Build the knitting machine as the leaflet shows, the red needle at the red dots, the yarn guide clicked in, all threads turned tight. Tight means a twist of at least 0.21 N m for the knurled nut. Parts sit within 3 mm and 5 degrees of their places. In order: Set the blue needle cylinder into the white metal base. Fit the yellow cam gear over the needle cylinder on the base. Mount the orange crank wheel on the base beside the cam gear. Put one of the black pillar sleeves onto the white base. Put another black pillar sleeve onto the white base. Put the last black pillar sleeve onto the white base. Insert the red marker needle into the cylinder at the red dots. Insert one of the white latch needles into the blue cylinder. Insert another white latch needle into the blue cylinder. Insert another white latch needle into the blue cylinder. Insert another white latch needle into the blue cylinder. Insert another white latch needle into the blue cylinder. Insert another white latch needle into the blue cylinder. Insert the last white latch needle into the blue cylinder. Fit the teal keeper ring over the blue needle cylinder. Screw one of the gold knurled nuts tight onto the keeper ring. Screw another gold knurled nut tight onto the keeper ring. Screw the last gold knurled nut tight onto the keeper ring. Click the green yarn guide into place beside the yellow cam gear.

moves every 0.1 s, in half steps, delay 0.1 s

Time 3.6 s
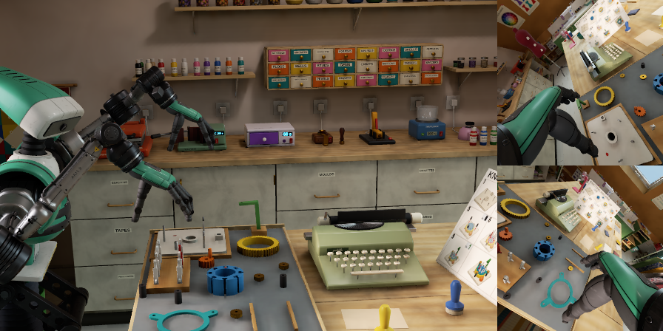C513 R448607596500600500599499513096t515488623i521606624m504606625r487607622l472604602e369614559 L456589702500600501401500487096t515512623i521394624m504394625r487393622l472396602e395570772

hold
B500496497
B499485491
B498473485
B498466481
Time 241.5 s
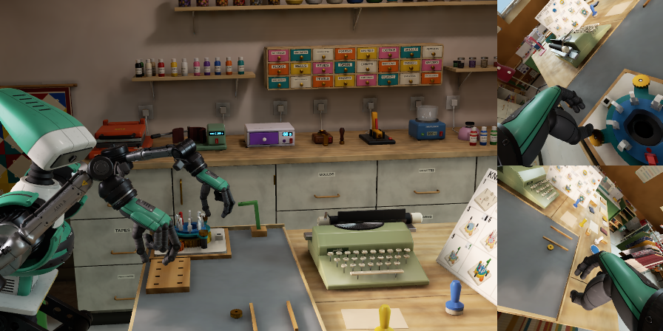C513 R447621567499600501599501490030t515524624i524569625m507569625r490540566l479539560e361622540 L471647727500600500403500523037t525481624i524428625m507429625r490460563l478462558e384617789

L452498504500408500500t492498500r500500502
L460500506500414500500t488494500r500500502e525480483
L478498505502446500500t489493500
L492498502
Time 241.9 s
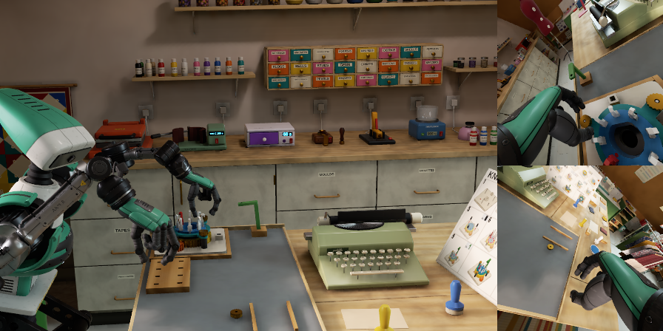C513 R447621567499600501599501490030t515524624i524569625m507569625r490540566l479539560e361622540 L462646728501600500405501469039t520483624i524428625m507429625r490460565l478461560e386614787

hold
hold
L498500502500500502500
L496504504
L498510502
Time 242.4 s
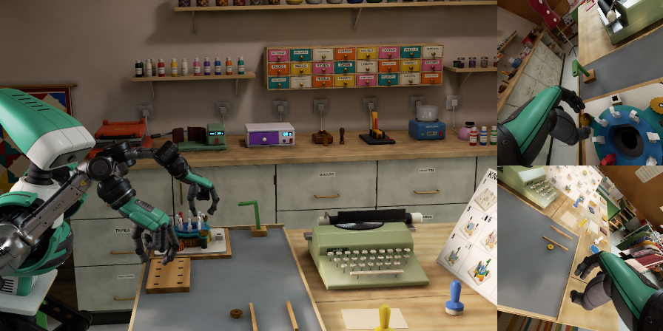C513 R447621567499600501599501490030t515524624i524569625m507569625r490540566l479539560e361622540 L461646728500600501408500461035t515478624i524428625m507429625r490460566l478461560e387613787

L498516500
L500516500
L500514502
hold
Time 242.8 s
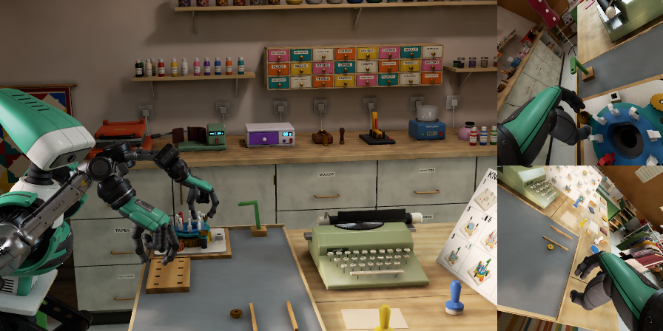C513 R447621567499600501599501490030t515524624i524569625m507569625r490540566l479539560e361622540 L461649729500600501408500461035t515478624i524428625m507429625r490460566l478461560e387614787

hold
hold
Lt500495500i500506500m500506500
Lt500489500i500511500m500511500
Lt500496499i500502499m499502499
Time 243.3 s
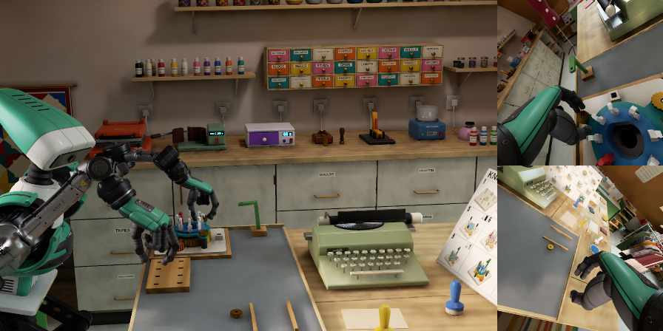C513 R447621567499600501599501490030t515524624i524569625m507569625r490540566l479539560e361622540 L461650729500600501408500461032t515477624i524430625m507430625r490460566l478461560e386615787

Lt501486496i499506498m499506497r500500498l501500498
Lt503475491i498512496m499511495r500500497
L500500500t504468487i498516495m499515494r500500497l501500497
L500500500498506500500t503470487r500500497
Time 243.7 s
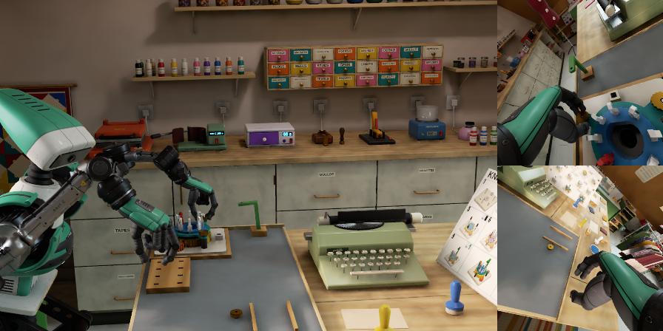C513 R447621567499600501599501490030t515524624i524569625m507569625r490540566l479539560e361622540 L460650729500600501408500461020t515470623i524435625m506436624r490460564l479461558e386615787

L500498500500522500500t503469486i498517494m500514494r500500497l501500498
L500498500500532500500t503469487r500500497l500500498
L500498500500536500500r500500497l500500498
L500498500500538500500t501469487l500500498
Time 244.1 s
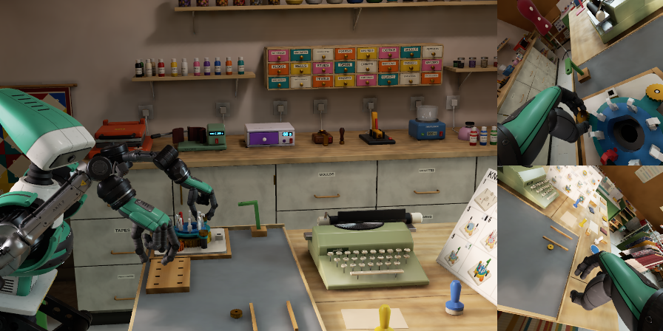C513 R447621567499600501599501490030t515524624i524569625m507569625r490540566l479539560e361622540 L460650729500600500404500473018t517469623i525435625m505438624r490460561l479461555e383616789

L500498498500538500500r500499497l500499498
L500498498500536500500
L500498498498536500500
L500498498498536500500t499469487r500499499l500499498
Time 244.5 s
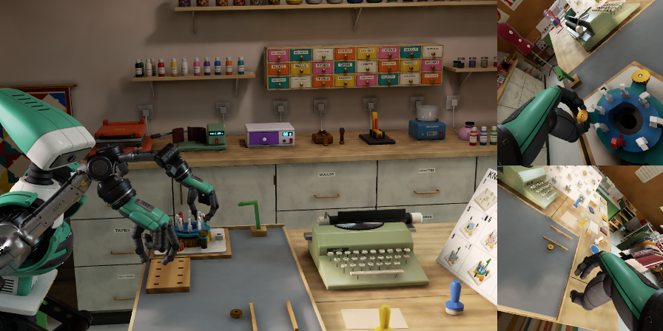C513 R447621567499600501599501490030t515524624i524569625m507569625r490540566l479539560e361622540 L460650729499600501400499500017t518469624i525435625m505438624r490459557l478460553e379617791

L500498498500536498500
L500498498500538498500
L498498498500538500500t497469486r499499499e490496504
L498500498500538500500
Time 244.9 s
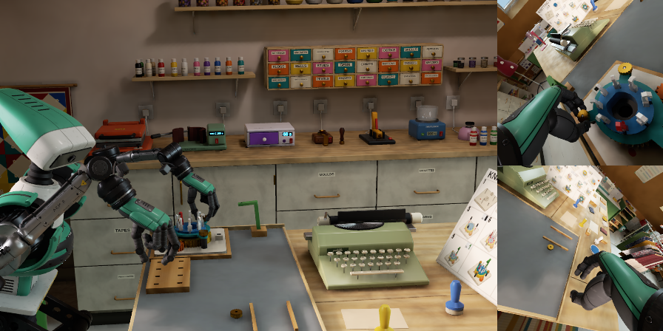C513 R447621567499600501599501490030t515524624i524569625m507569625r490540566l479539560e361622540 L461650729500600501403500523017t519469624i525435625m505438624r490458557l478459551e375618793

L498500498500536500500t494470486r500499499
L498498498500536500500
L498498498500538500500
L498500498500538500500
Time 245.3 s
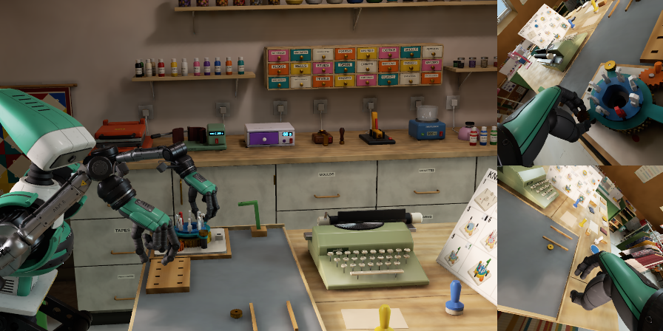C513 R447621567499600501599501490030t515524624i524569625m507569625r490540566l479539560e361622540 L461650729500600501414500551017t520469623i525435625m505438624r490457556l478459551e375618793

L498500498500538500500t493470487
L496498496500538502500
L496498496500538502500i497519494m501510496
L494500496500538500500
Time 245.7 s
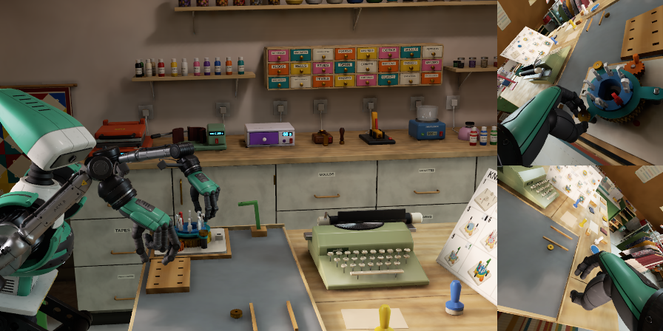C513 R447621567499600501599501490030t515524624i524569625m507569625r490540566l479539560e361622540 L461650730501600501430500572016t515468623i525434625m505440623r490457556l478459551e376619792

L494500494500538500500
L492500494502532502500i496521493
L492500494502518502500
hold
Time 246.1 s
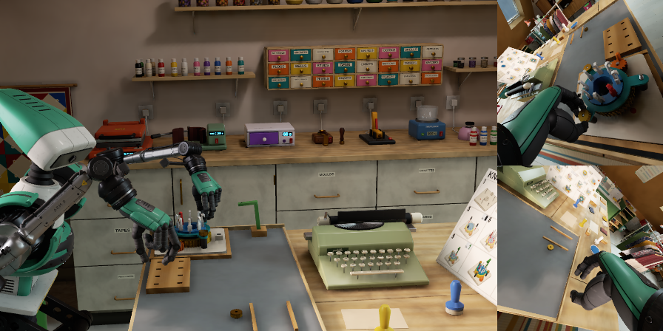C513 R447621567499600501599501490030t515524624i524569625m507569625r490540566l479539560e361622540 L462650730501600500450500587016t515468623i524433625m506440624r490457556l478459551e380620791

hold
R508500504500488500500t500497500i500504500m500504500 L492498496500488502500t498477491i499516495m500506497
R522506511500474500500t500496500 L492498496500474502500t499492498i500505499m500502499
R539528522500454500500 L492498496502470502500t500501500i500499500m500500499e486490505
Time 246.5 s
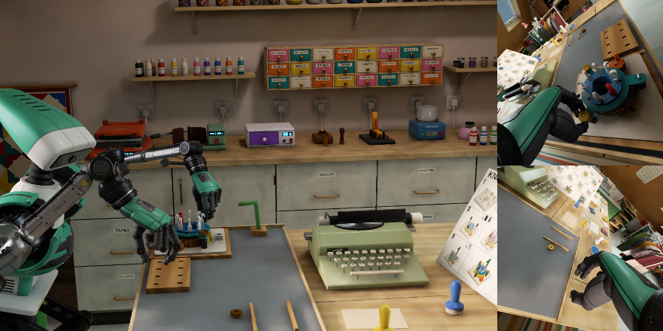C513 R448621568499600500600501493031t515524624i524570625m507570625r490540566l479539560e362622541 L462650729501600500448500586017t515468623i523434625m506440624r490457556l478459551e379620791

R555548532500438498500 L492498496502470502500t500501500i499498500m500499500
R564560537502428498500i500501500 L494498496500468500500t501502500i499498500m500499500
R568562537502424500500 L494496498500470500500t501502500i500497500m500499500
R568562537500424498500 L496480498500482500500t501503500i500497500m500498499
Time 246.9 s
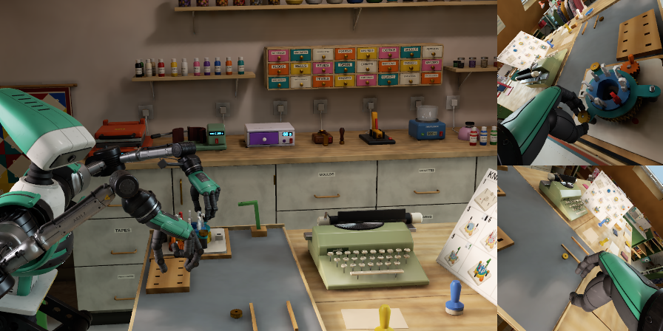C513 R459630574499600500594501535037t515520624i524573625m507573625r490540566l479539560e367620541 L461650729500600500430500572022t514471624i522432626m506437625r490457556l478459551e376619792

R568562537500424498500 L496460506500492500500i500499500
R568562539502426498500 L480450537500490502500i500501500
R568562539502426498500e596486538 L463452570500486502500t500502500i501502500m500497501r500502504l500500503
R568562539500426498500 L450454590500484500500i501501500m500496501r500501504l500501503
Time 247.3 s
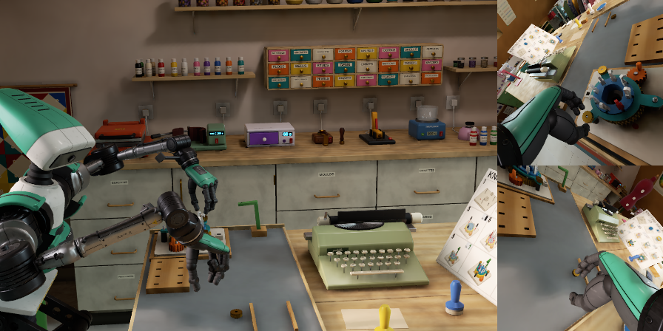C513 R474643582499600500561501579038t515520624i524573625m507573625r490540566l479539560e384617545 L459643732500600500423500564027t515474624i522430626m506435624r490457556l478459551e374617793

R565556535500430496500 L448452596500482500500t500501501m500497501r500502507l501502506
R547550526500448498500 L448452596500482502500r500501505l500501503
R527540513500470498500 L448454594502482502500r500500504l500500502
R510522504500488498500 L448452594502482502500r500500502l500500502
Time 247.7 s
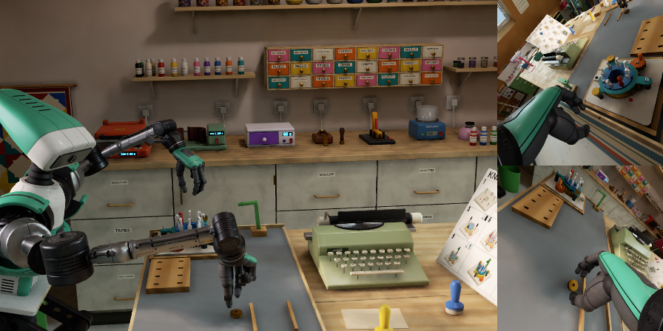C513 R487656590499600500516500599038t515520624i524573625m507573625r490540566l479539560e405616558 L448633752500600500416500554029t515476624i523431626m506431625r490460563l478460556e358619797

L448452596500482502500r500500502
L448454594500482500500
L452460590500482500500r500500501l501500501
L463478568500486502500l501500501
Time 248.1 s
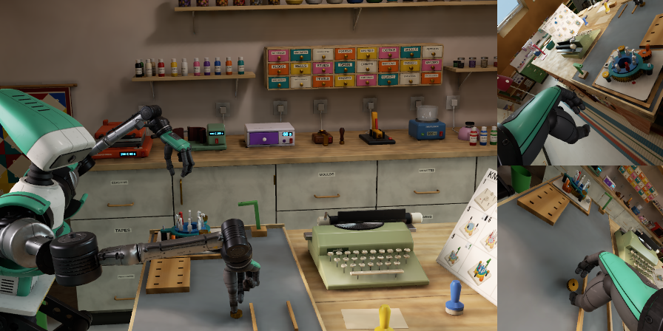C513 R488659590500600500511500599038t515520624i524573625m507573625r490540566l479539560e407617560 L437623771500600500409500542029t515475625i523431626m506431625r490460565l478460558e347620797

L476496543502492502500
L491502520
hold
L500500500
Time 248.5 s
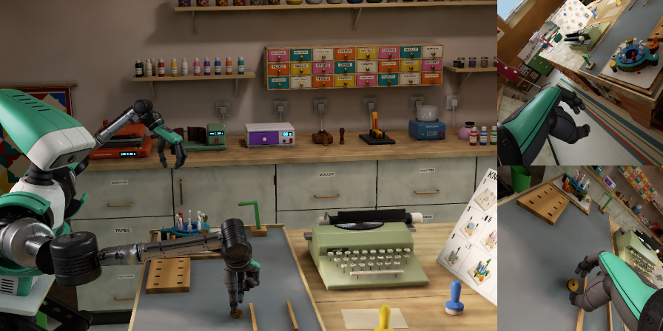C513 R488659590500600500511500599038t515520624i524573625m507573625r490540566l479539560e407617560 L432621782500600500406500535029t515475625i523431626m506431625r490460566l479461559e342621797

hold
R500502500
R500510500
R500522500
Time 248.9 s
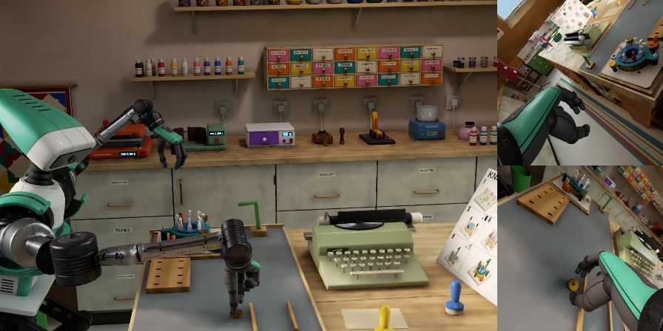C513 R488659590500600500511500599038t515520624i524573625m507573625r490540566l479539560e407618560 L432621782499600500407499536029t515475625i523431626m506431625r490460566l479461559e342621797

R500528500
R500526500
R500514500
hold
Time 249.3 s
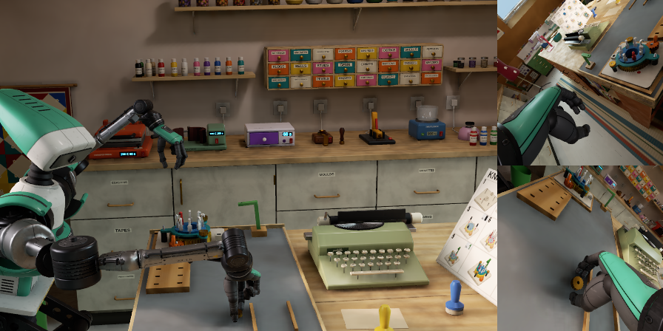C513 R488665590500600500511500599038t515520624i524573625m507573625r490540566l479539560e407619560 L432621782499600501407499536029t515475625i523431626m506431625r490460566l479461559e342621797

hold
Rt500502500i500498500m500497500
Rt500508500i500492500m500492500
Rt500511500i500488500m500489500
Rt500503500i499499500m500499500
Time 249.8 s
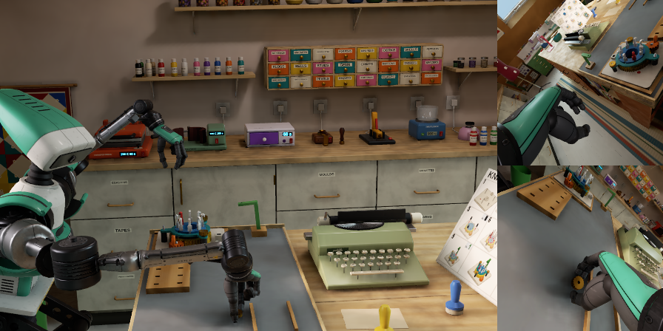C513 R489665590500600500511500599028t515525624i524568625m507567625r490540566l479539560e407620560 L432621782499600501407499536029t515475625i523431626m506431625r490460566l479461559e342621797

Rt501507499i499498499m500497499r500500498l500500498
Rt501512497i499496499m499495498r500500497
Rt501513496i499494498m499493497r500500497l501500497
Rt501513496i499493498m500492497r500500497
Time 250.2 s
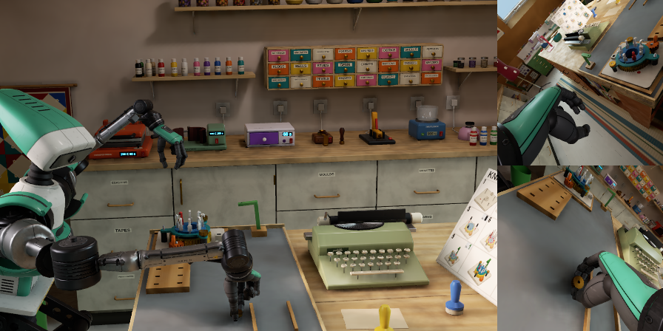C513 R489665590500600500511500599021t515529624i523566625m506566625r490540564l479539558e407620560 L432621782499600501407499536029t515475625i523431626m506431625r490460566l479461559e342621797

Ri499493498r500500497l501501497
Rm500493498r500500497
Rr500500497l500500498
R498496502t500512497r500501497l500500498
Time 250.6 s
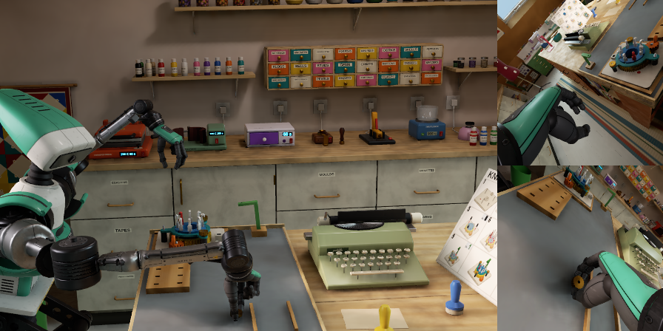C513 R489665590500600500511500599020t515530624i523565625m507565625r490540560l479540554e407620560 L432621782499600501407499536029t515475625i523431626m506431625r490460566l479461559e342621797

R496482510500498500500
R489466524500496500500
R471466559500492500500r500501498l500501499e486482491
R456472590500488500500
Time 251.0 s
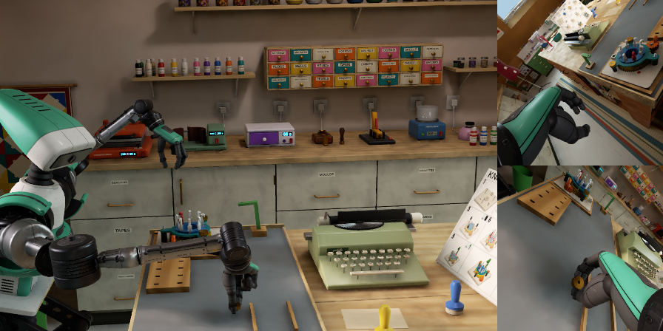C513 R488661593500600500510500600020t515529624i523565625m506565625r490541558l479540553e407619559 L432621782499600501407499536029t515475625i523431626m506431625r490460566l479461559e342621797

R449474608500486500500
R449474610500486500500r499501499l500501499
R449474610502486500500e506488506
R447474612502486500500e511484513 Le504504502
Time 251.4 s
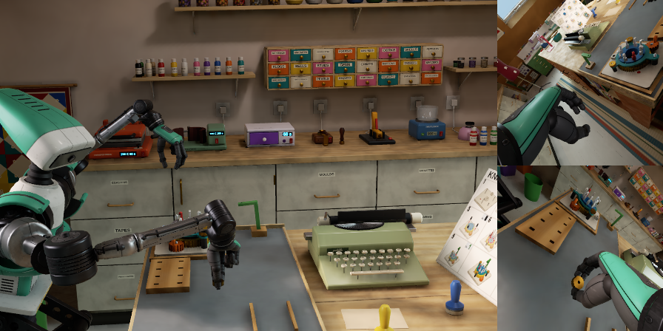C513 R476655617501600499499501600020t515529624i523565625m506565625r490542556l478541551e405616558 L432621782499600501407499536029t515475625i523431626m506431625r490460566l479461559e342620797

R447474610502486502500e519486519
R449476610500486502500e527486527
R449476610500486500500e529484531
R449474610502488500500e530478537
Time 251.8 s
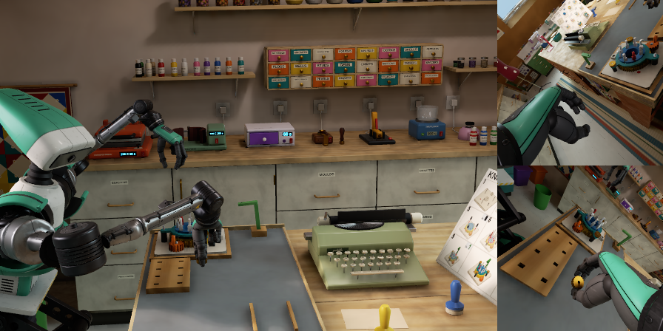C513 R466650638500600500490500599020t515529624i523565625m506565625r490543556l478542551e409613562 L432621782499600501407499536029t515475625i523431626m506431625r490460566l479461559e342621797

R449476608502488500500
R449474608500486500500
R449476610500486500500
R449476610502486500500e535474566
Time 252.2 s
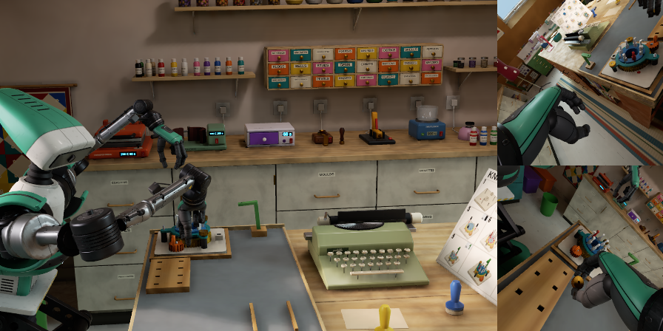C513 R454644665500600499478501598020t515529624i523565625m506565625r490543556l478542551e416609572 L432621782499600501407499536029t515475625i523431626m506431625r490460566l479461559e342621797

R449474610502486500500e533472574
R449474610502486500500e530476579
R449474610502486500500e526476585
R449480608500486500500e520476589
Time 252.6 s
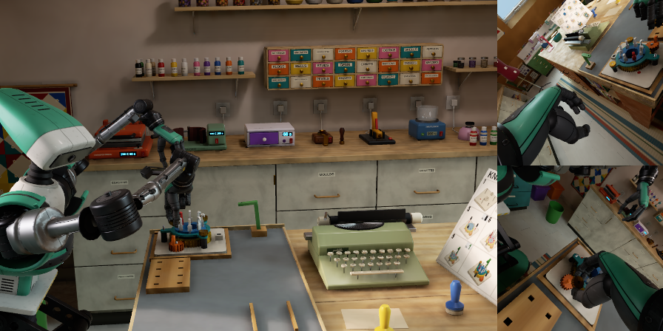C513 R443639689500600500468500595020t515529624i523565625m506565625r490543556l478542551e423603588 L432621782499600501407499536029t515475625i523431626m506431625r490460566l479461559e342621797

R456496598500488500500
R462516582502490500500
R476538549
R491548518502498498500
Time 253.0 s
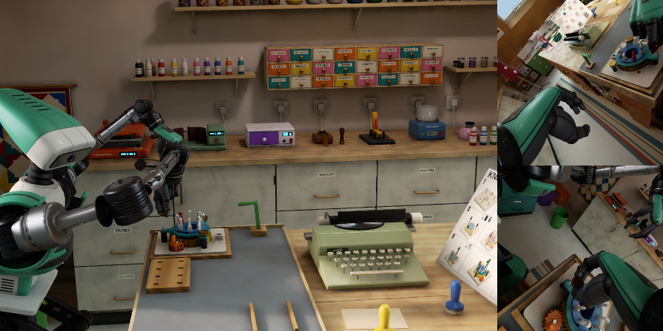C513 R434639708500600500460500592020t515529624i523565625m506565625r490543556l478542551e427601606 L432621782499600501407499536029t515475625i523431626m506431625r490460566l479461559e342621797

R500534502
hold
hold
R498498500
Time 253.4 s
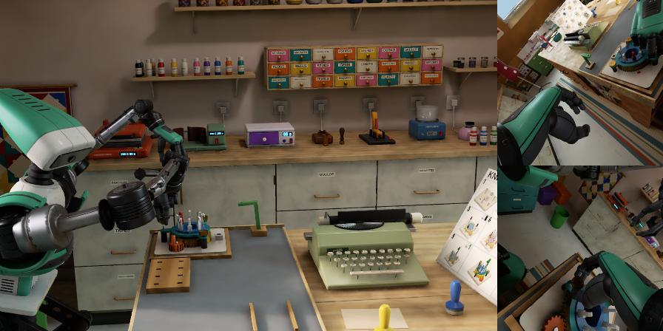C513 R433646710501600501460500591020t515529624i523565625m506565625r490543556l478542551e428604608 L432621782499600501407499536029t515475625i523431626m506431625r490460566l479461559e342621797

hold
hold
R500498498
R500498498
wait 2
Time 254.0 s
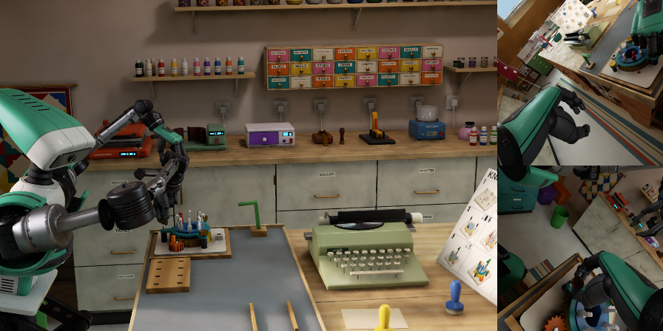C513 R433646710501600501460500591020t515529624i523565625m506565625r490543556l478542551e428604607 L432621782499600501407499536029t515475625i523431626m506431625r490460566l479461559e342621797

R500502498
R500504498498502500500
R500506500e498494500
R500506500e498494500
R498508500
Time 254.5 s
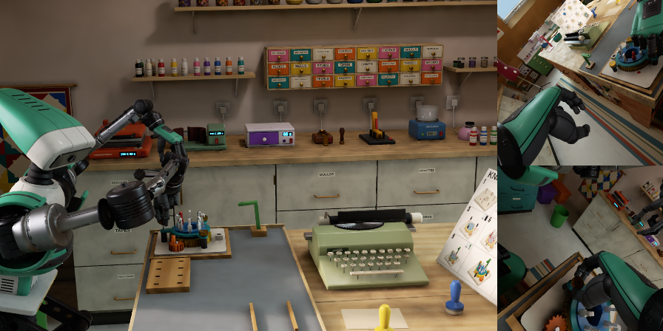C513 R433647710501600500460500592020t515529624i523565625m506565625r490543556l478542551e428603607 L432621782499600501407499536029t515475625i523431626m506431625r490460566l479461559e342621797

R498508500
R500508500
R500508500
R500508500
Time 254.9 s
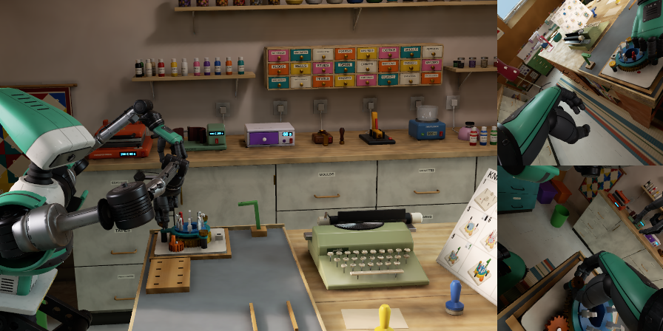C513 R433648710501600500460501592020t515529624i523565625m506565625r490543556l478542551e428604607 L432621782499600501407499536029t515475625i523431626m506431625r490460566l479461559e342621797

R500508498
R500506498
hold
hold
R498502504t500506499i500497500m500496499
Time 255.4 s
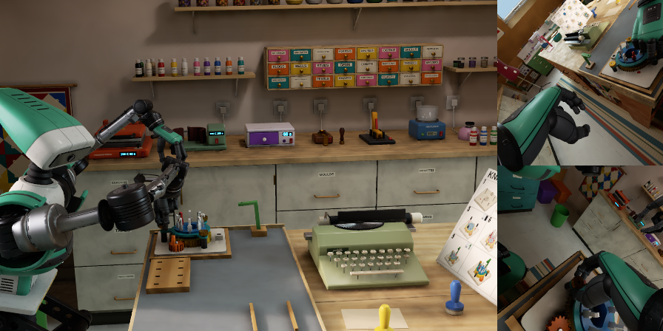C513 R433650710501600500460500592020t515529624i523565625m506565625r490543556l478542551e428605607 L431621782499600501407499536029t515475625i523431626m506431625r490460566l479461559e342621797

R496502508502500500500t500499500i500499500m500499500
R496500510i500501500m500501500
R493500512t500500499i500503500m500503500 L500500500
R486500509t500501499i500504500m500504500
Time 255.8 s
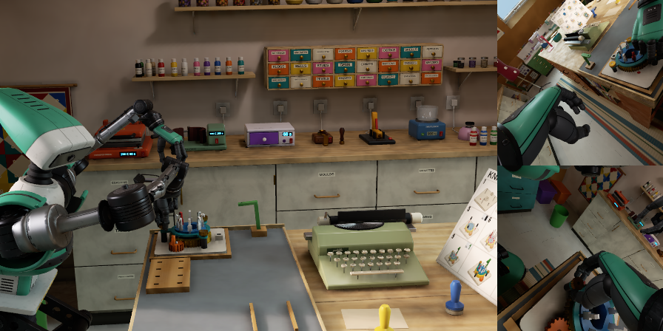C513 R433650711501600501460500592023t515525625i523564625m506564625r490543556l478542551e428605608 L432621782499600501407499536029t515475625i523431626m506431625r490460566l479461559e342621797

R478500507t500502499m500503500
R476500509t501505499i500501500
R479498513t501507499
R483498519t502509499
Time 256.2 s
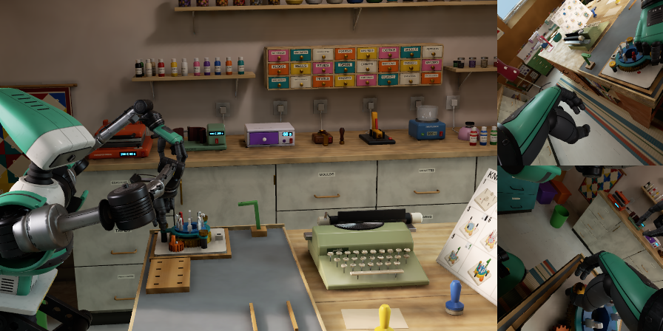C513 R430650712501600501461500592034t514519624i523568625m506568625r490543556l478542551e428604608 L432621782499600501407499536029t515475625i523431626m506431625r490460566l479461559e342621797

R489498526t501511499
R499498528t499513498e501498524
R509500524t495512498e501498524
R519500519t493508498e501502520
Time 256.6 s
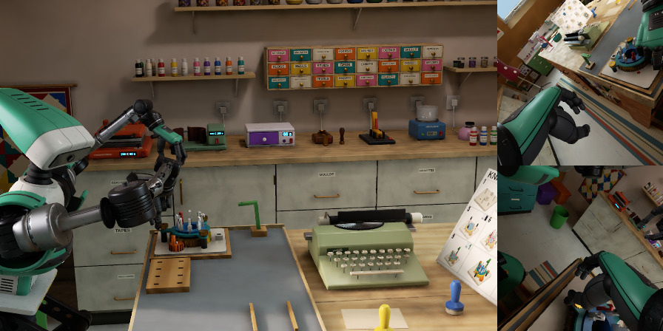C513 R427650715500600500460500592030t520523625i523568625m506568625r490543556l478542551e428604612 L431621782499600501407499536029t515475625i523431626m506431625r490460566l479461559e342621797

R526500511t492503499e501504516
R526500503t492498500e502506508
R522502495t494494501e502506502
R519500487t496491502e502508492
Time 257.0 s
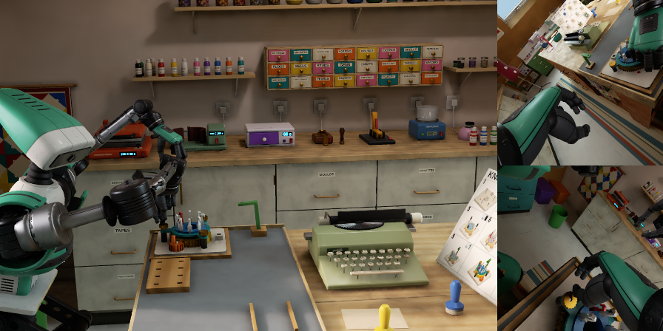C513 R431650719501600501460500592017t515536621i523568625m506568625r490543556l478542551e429604615 L431621782499600501407499536029t515475625i523431626m506431625r490460566l479461559e342621797

R515500481t498489502e501502486
R507500476t500488503
R499500476500500502500t502488503
R489502477t504491502
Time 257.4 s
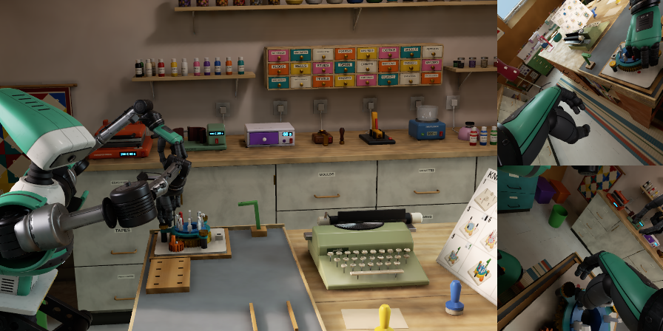C513 R434650716501600501460500592023t509530623i523568625m506568625r490543556l478542551e429605612 L432621782499600500407499536029t515475625i523431626m506431625r490460566l479461559e342621797

R483500481t506494501
R478498489t506498500
R478498497t504501500
R480500505t503504500
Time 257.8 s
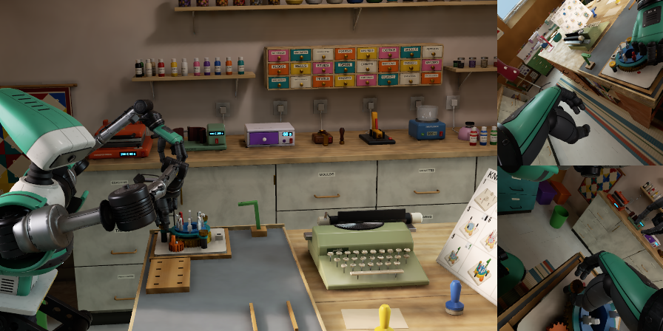C513 R431650712500600501460499592034t514519625i523568625m506568625r490543556l478542551e429605608 L432621782499600501407499536029t515475625i523431626m506431625r490460566l479461559e342621797

R481500511t502505500
R485500517t501507499
R491500524t500509499
R501498524t499511498e499492522
